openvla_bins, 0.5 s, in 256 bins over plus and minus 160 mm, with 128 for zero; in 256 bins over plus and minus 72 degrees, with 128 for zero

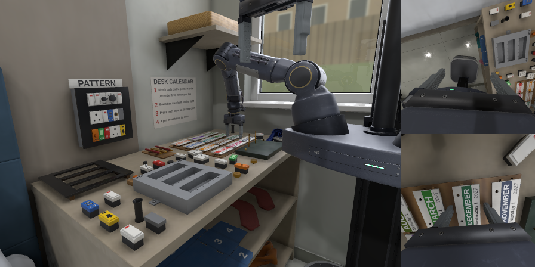R 190 13 1263, 3 98 22, 77 12 -63, 72. L 123 -146 397, 3 98 21, -54 -16 82, 110. Base. Camera 1093, -3 -98 -21

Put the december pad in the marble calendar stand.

128 128 128 128 128 128 124 128 128 128 128 128 128 255 128 128 128
